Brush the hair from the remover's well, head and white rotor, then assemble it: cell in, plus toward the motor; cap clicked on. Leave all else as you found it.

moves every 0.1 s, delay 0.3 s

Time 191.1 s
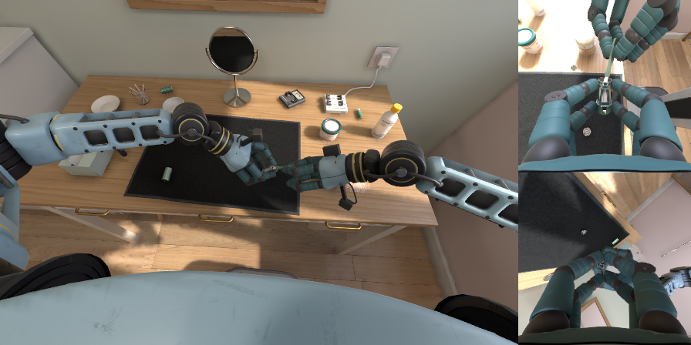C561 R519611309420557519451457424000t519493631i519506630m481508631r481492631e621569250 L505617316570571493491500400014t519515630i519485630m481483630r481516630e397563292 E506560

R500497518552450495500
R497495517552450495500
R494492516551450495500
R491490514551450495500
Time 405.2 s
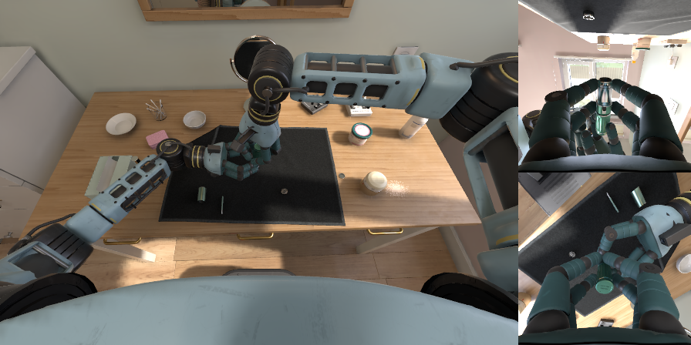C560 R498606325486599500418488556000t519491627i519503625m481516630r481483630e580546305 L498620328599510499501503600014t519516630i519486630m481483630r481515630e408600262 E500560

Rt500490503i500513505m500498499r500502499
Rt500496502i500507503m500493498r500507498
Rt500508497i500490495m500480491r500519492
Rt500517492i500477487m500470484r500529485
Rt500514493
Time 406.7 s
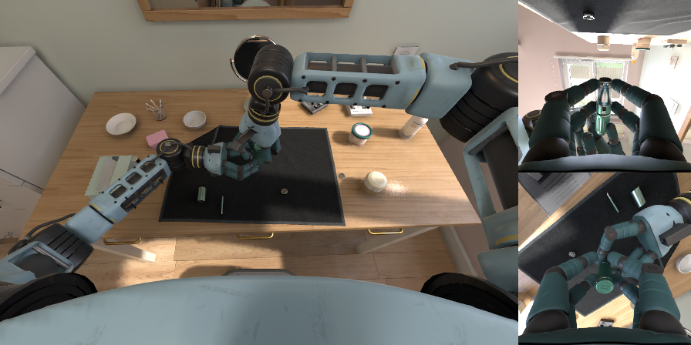C560 R498606325486599500418489556007t519486629i519509628m481517630r481483630e580546305 L498620328599510499501503600014t519516630i519486630m481483630r481515630e408600262 E500560

Rt500492503i500509504m500494498r500506498
Rt500490504i500513505m500498500r500502500
Rt500496502i500507503m500493498r500507498
Rt500508497i500490495m500480492r500519492
Rt500517492i500477487m500470484r500529485
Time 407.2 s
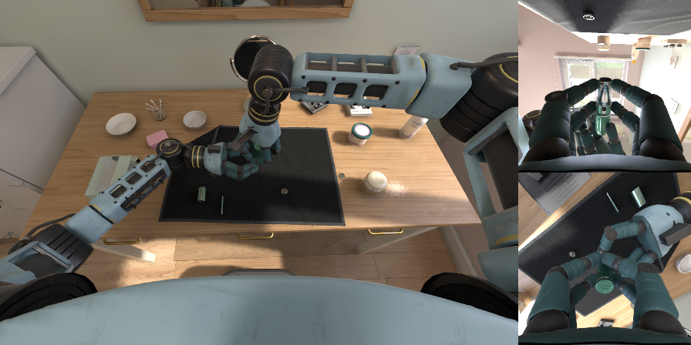C560 R498606325486599500418489556003t519487628i519506627m481517630r481483630e580546305 L498620328599510499501503600014t519516630i519486630m481483630r481515630e408600262 E500560

hold
R499499500498512500500t500506497i500491495m500475487r500525488
R497499502496532500500t500499500i500501500m500484493r500516493
R495499505493551500500t500493503i500510504m500494498r500506498
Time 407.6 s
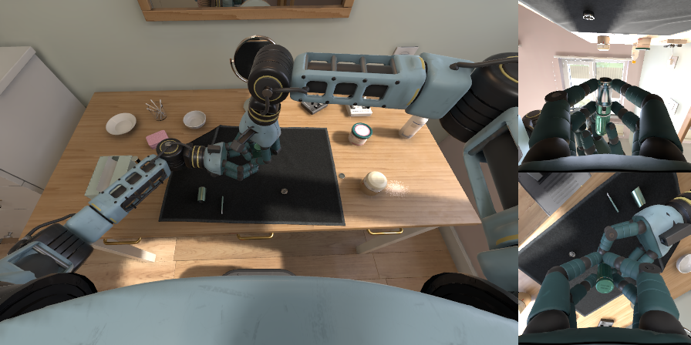C560 R498606325486599500418488556000t519491626i519502624m481516630r481484630e580546305 L498620328599510499501503600014t519516630i519486630m481482630r481515630e408600262 E500560

R495499507492562501500t500490504i500513505m500498499r500501499
R496499509491566501500t500496502i500506503m500493498r500507498e492497501
R498499510491567501500t500507497i500490496m500481492r500519492
R500499510491567500500t500517492i500477487m500471485r500530485
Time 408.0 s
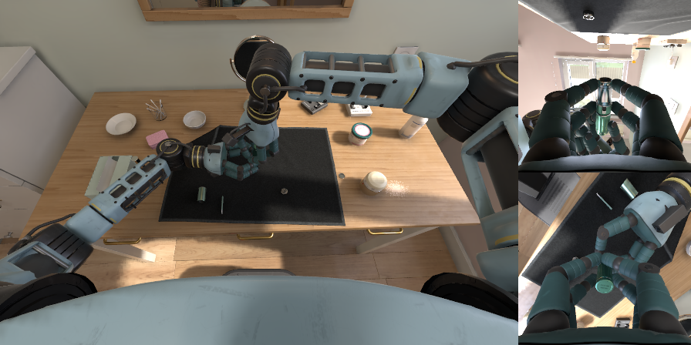C560 R497606326487599500437491577000t519489627i519505625m481516630r481483630e578546305 L498620328599510499501503600014t519516630i519486630m481483630r481515630e408600262 E500560

R502499509491567500500
R504500509492567500500t500508496i500488492
R506500508492567501500t500502500i500496498m500481491r500521491
R508501507492567501500t500496502i500505503m500490496r500512496
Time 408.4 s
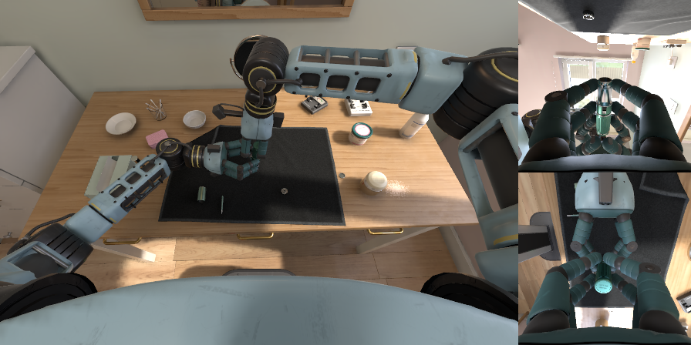C560 R496605329486599500509501600000t519491627i519503625m481515630r481482630e577545306 L498619328599510499501503600014t519516630i519486630m481483630r481516630e408600262 E500560

R510501506491567501500t500490504i500514506m500499500r500502500
R511501504491567500500r500503499
R511501503491567500500t500501499i500498499m500488495r500514495
R511501500491567500500t500513494i500481490m500476488r500526488e507497498
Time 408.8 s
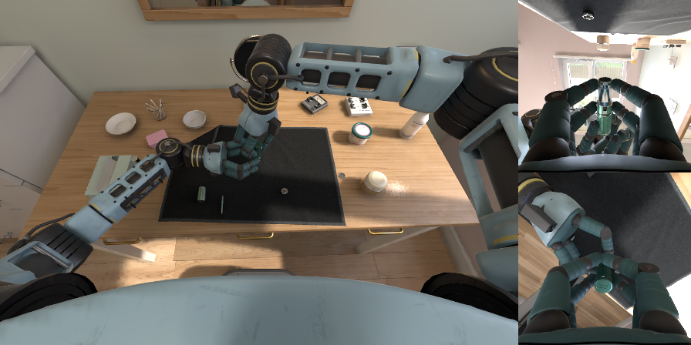C560 R498606332486599500576510564000t519490627i519503625m481515630r481482630e577545305 L498619329600510499501503600014t519516630i519486630m481484630r481517630e408600262 E500560

R511501498491567500500t500517492i500476486m500472484r500530484e509495497
R511501496491567500500t500511495i500483490m500473485 Lm500527485
R511501494491567500500t500506498i500492496m500476488r500526488
R509500493491567500500t500499501i500501501m500485494r500516494
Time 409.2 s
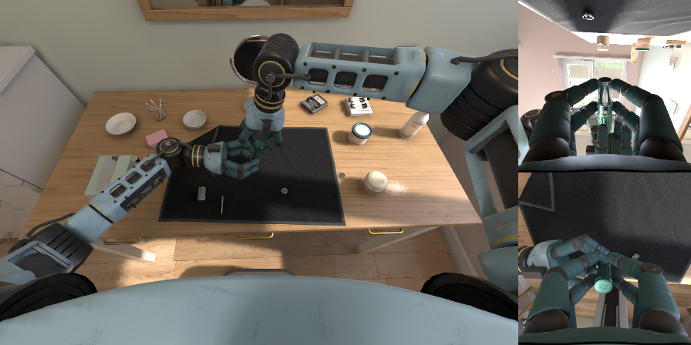C560 R501606333486599500599514491001t519488628i519506626m481515630r481482631e580545305 L498619329599510499501504600014t519516630i519486630m481485630r481517631e408600262 E500560

R508500491491567500500t500493503i500510504m500495498r500507498
R506500490491567500500t500490504i500513505m500499500r500502500
R504500489491567500500t500496502i500506503m500493498r500508498
R501500488491567500500t500508497i500490495m500481492r500520492
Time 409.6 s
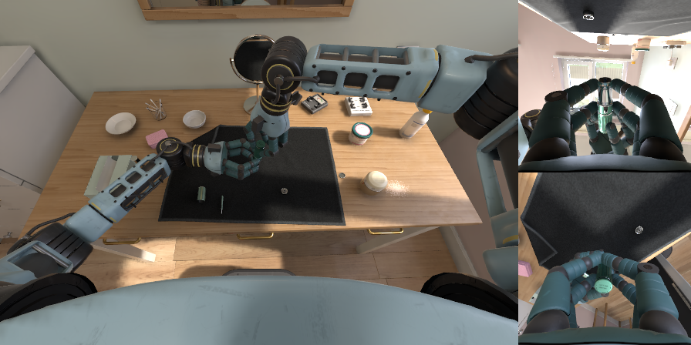C560 R504606331486599500564509423000t519491627i519503625m481515630r481483630e583544304 L498619329599511499501504600014t519515630i519486630m481485630r481517631e408600263 E500560

R499500488490567500500t500517492i500477487m500471485r500530484
R497500488490567500500e500497500
R496499490490567500500t500506497i500491495m500475487r500525487e497496501 L499500499500500499500
R494499491490567500500t500499500i500501500m500484493r500515493e494496502
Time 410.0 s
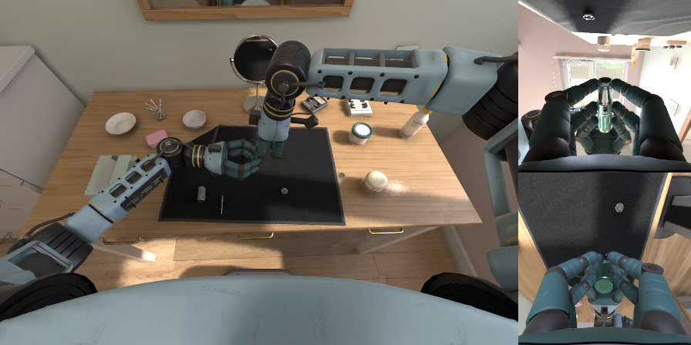C560 R505606328486599501491499400007t519486629i519509628m481516630r481483631e585543303 L498619328599511499501503600013t519515630i519486630m481484630r481517631e408600263 E500560

R492499492491567500500t500493503i500510504m500494498r500506498e494496502
R493499494492555500500t500490503i500513505m500498499r500501499e494498502 L499499500
R496499496495535501500t500496502i500506503m500493498r500507498e496497501
Rt500507497i500490496m500480492r500519492e500500500
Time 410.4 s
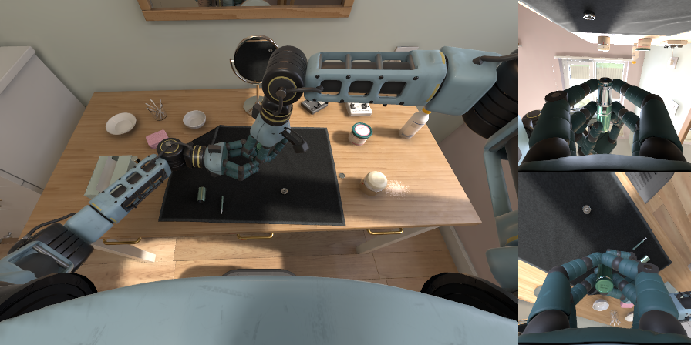C560 R504607325486599500424490436000t519491627i519503624m481516630r481484630e584542303 L498620328599510498501503600013t519516630i519486630m481483630r481516630e408600262 E500560

Rt500517492i500477487m500470484r500529484
Rt500514493r500529484
Rt500508496i500488492r500528485
Rt500502499i500496498m500479490r500520491
